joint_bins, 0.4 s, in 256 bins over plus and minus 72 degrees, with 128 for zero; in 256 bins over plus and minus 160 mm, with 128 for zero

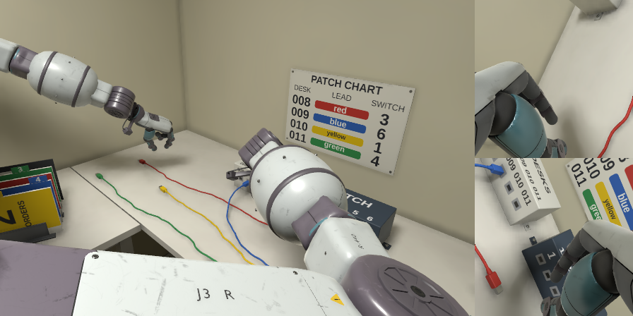R joints 84 20 -85 96 28 -69 33, 755 114 114, 33 -27 -91, 73 68 6, 13, tips 21 35 153, 23 82 155, 9 54 93. L joints 44 97 -57 109 35 -32 39, 552 684 111, 9 40 -91, -99 10 -5, 13, tips 21 -34 153, 23 -82 155, 9 -54 93. Torso joints 530. Base. Camera 246 -437 611, 45 78 -44, 87 -50 1

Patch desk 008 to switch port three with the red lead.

124 116 127 121 119 107 149 28 128 128 128 128 128 128 128 128 128 132 129 118 122 121 119 150 28 128 128 128 128 128 128 128 128 128 128 128 128 128
